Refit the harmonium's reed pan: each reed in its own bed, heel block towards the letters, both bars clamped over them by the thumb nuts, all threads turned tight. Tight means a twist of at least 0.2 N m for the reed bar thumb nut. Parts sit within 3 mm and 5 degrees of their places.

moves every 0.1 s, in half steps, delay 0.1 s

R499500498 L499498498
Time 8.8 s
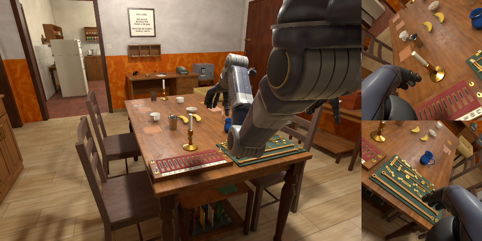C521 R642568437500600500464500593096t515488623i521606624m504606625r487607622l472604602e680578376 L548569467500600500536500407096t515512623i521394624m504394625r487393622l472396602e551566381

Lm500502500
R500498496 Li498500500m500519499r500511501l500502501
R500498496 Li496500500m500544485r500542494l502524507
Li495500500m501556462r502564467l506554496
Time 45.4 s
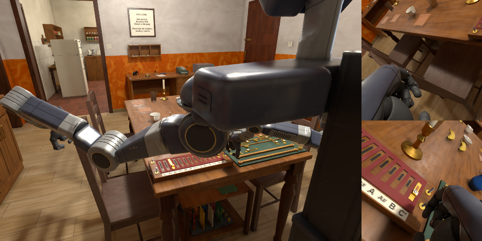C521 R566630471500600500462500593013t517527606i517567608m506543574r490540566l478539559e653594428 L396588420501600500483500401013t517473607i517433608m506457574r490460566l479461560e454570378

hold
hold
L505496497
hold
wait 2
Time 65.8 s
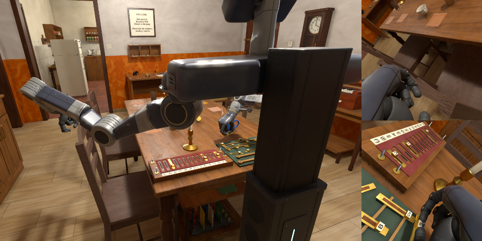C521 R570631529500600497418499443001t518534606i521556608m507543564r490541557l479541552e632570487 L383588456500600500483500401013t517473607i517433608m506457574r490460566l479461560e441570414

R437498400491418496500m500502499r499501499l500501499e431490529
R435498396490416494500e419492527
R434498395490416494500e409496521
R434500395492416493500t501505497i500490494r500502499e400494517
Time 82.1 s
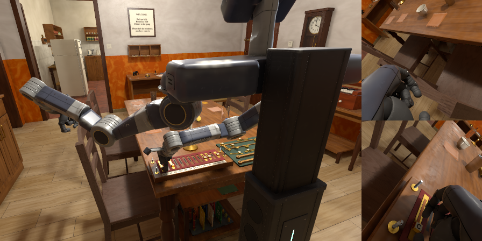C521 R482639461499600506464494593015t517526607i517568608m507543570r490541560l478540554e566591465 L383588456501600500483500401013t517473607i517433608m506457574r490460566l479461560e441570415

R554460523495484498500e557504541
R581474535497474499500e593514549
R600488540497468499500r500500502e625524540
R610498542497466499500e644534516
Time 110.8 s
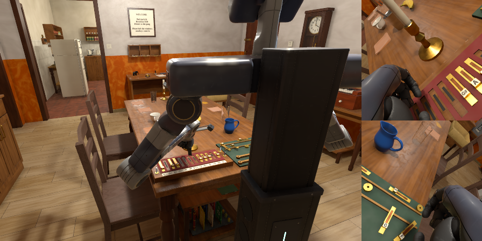C521 R665608525500600500473500596014t517527607i517567608m506544574r490540566l479540559e665592432 L517630480500600500511500401013t517473606i517433608m506457574r490460566l479461560e463603404

B500500483
L496500497
hold
hold
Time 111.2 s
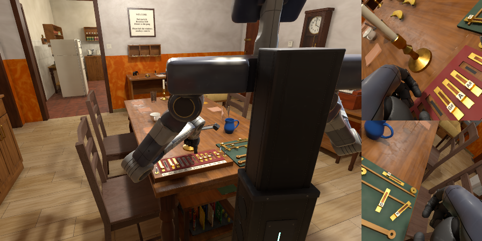C521 R671608520500600500478500597014t517527607i517567608m506544574r490540566l479540559e666593429 L521630482500600500507500400013t517473606i517433608m506457574r490460566l479461560e464603407

hold
hold
L513498511500496500500
L527498528500494500500
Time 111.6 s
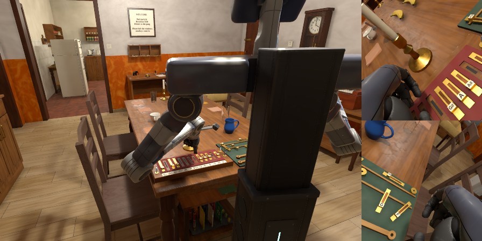C521 R671608520500600500478500597014t517527607i517567608m506544574r490540566l479540559e666592429 L522630483500600500508500400013t517473606i517433608m506457574r490460566l479461560e466604409

L540500539500492500500e573538537
L546500545500488500500e588540538
L549502546500488500500
L552504549501488502500
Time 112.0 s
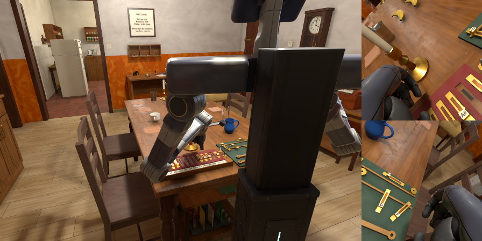C521 R671608520500600500478500597014t517527607i517567608m506544574r490540566l479540559e666592429 L532631493500600499516499401013t517473606i517433608m506457574r490460566l479461560e482611419

L556500556503486501500
L560498558502486499500
L570500568502484499500e542460605
L583500580502482499500e563450609
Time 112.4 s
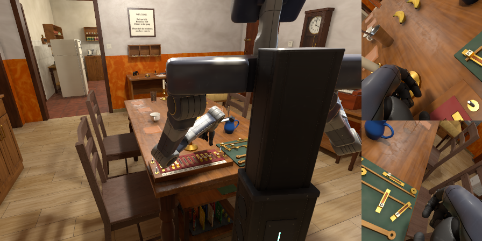C521 R671608520500600500478500597014t517527607i517567608m506544574r490540566l479540559e666592429 L543631505499600499526499403013t517473606i517433608m506457574r490460566l479461560e487607435

L587500582502482499500e579448596
L582504578502482499500e586448576
L564516561503486498500e573458549
L542528538503490498500
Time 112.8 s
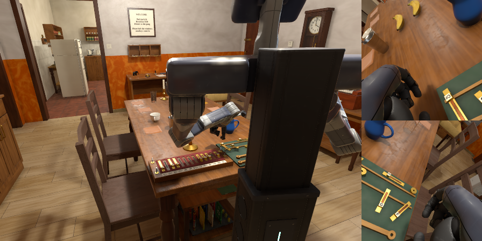C521 R671608520500600500478500597014t517527607i517567608m506544574r490540566l479540559e666593429 L562632523499600499539500408013t517473606i517433608m506457574r490460566l479461560e504595457

L518532520
L503528505
L497516499
hold
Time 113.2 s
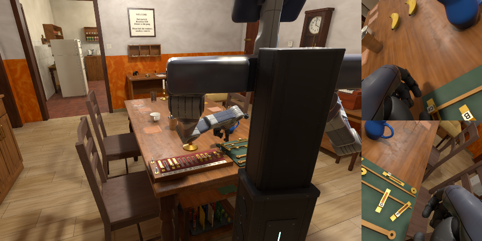C521 R671608520500600500478500597014t517527607i517567608m506544574r490540566l479540559e666592429 L566639527500600500542500409013t517473606i517433608m506457574r490460566l479461560e511593459

L496500497500500500500
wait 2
L499498498
L499504498t500499500i500501499
L497516499
L497526499i500502499
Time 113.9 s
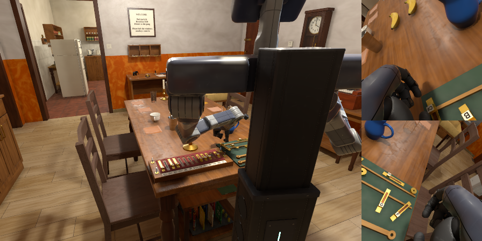C521 R671608520500600500478500597014t517527607i517567608m506544574r490540566l479540559e666592429 L566640527500600500542500409013t517473606i517433608m506457574r490460566l479461560e511593459

L498528497t500497499i500504499m500500499r500500499l500500499
L498526497499500498500t500499500i500501500m500500501r500501500
L499518498t500496499i500503499m500500499r500500499
L497510499t500497501i500504501m500500501r500500501l500500501
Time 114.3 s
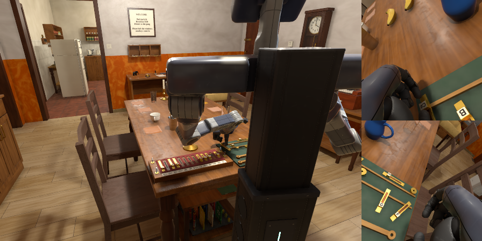C521 R671608520500600500478500597014t517527607i517567608m506544574r490540566l479540559e666592429 L566646527500600499542499409010t518471606i518436607m506457574r490460566l479461559e512594457

hold
Lt500497500i500504501
Lt500502500i501505500
hold
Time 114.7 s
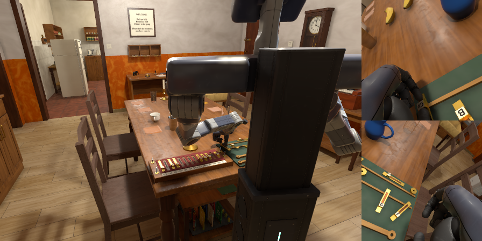C521 R671608520500600500478500597014t517527607i517567608m506544574r490540566l479540559e666592429 L566647527501600500542499409004t517468606i518440608m507457574r490460567l479461560e512595457

Li500505500
Li500504500
Li500504500
Lt500497499i500501499r500500499l500500499
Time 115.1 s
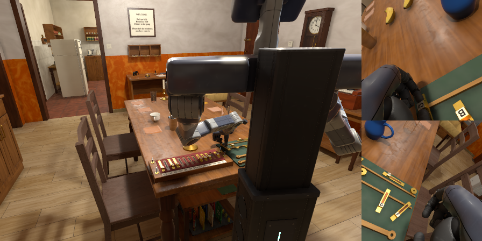C521 R671608520500600500478500597014t517527607i517567608m506544574r490540566l479540559e666592429 L566647527501600500542499409004t517470606i519445607m507457574r490460567l479461560e512595457

Lt501493497i501503497m500500497r500500497l501500497
Lt501490496i501506496
Lm500500497r500500497
L499498498t500492497i502510496m500500497r500500497l501500497
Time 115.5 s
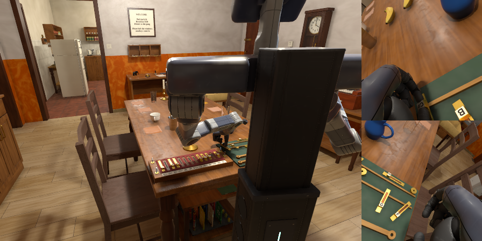C521 R671608520500600500478500597014t517527607i517567608m506544574r490540566l479540559e666592429 L566647527501600500542499409001t518467606i519444607m507457572r490460564l479461557e512595457

L499494498i502510495m500500497r500500497
L497486499t500493496m500500497r500500497
L497470499m500500497r500500497l500500498
L496454497502502499500
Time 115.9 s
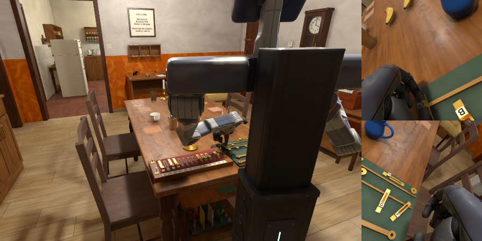C521 R671608520500600500478500597014t517527607i517567608m506544574r490540566l479540559e666592429 L566645527500600499542499409001t518467607i519444608m507457568r490460561l479461555e511594458

L493440492500506500500m500500497r500499497l500499498
L482442485500518500500e465498503
L466458471502538499500e430516482
L447476458501558497500m500499498r499499499l500499499e405534452
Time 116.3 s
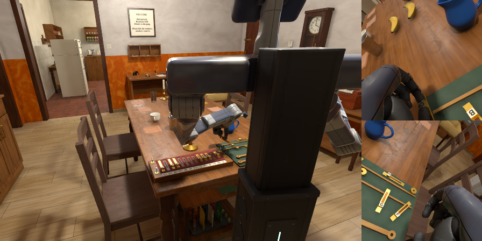C521 R671608520500600500478500597014t517527607i517567608m506544574r490540566l479540559e666593429 L563633525501600500532500405001t518467607i519444608m507457565r490460558l479460553e502595456

L434488447500572496500e394540424
L427496440502580495500e396536407
L429498439502584495500m500499499r500499499l500499499e405524404
L430498440502586495500e417506416
